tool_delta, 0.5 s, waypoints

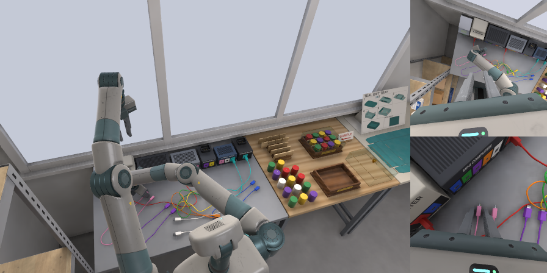R -307 1331 847, 19 94 28, 82 1 -58, 27. L -308 777 772, 0 100 1, 73 0 68, 30. Base. Camera 1348, 2 71 71, 100 -3 0

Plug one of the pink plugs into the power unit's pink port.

R500500501500500500473 L500500500 B500500500
